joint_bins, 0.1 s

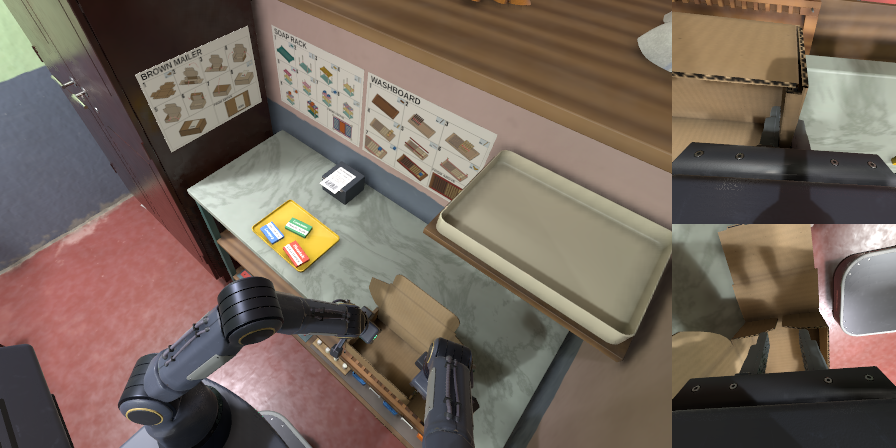R joints 3 34 9 95 -29 52 -63, 506 -198 895, 6 4 -100, -99 9 -6, 37. L joints -44 57 -27 99 -28 15 53, 541 16 823, 44 0 -90, 0 100 0, 9. Torso joints 484. Base. Camera 180 -199 1845, 44 41 -80, 69 -73 0

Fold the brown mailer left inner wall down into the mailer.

131 121 127 138 130 116 135 40 128 128 128 128 128 128 128 1 128 128 128 128
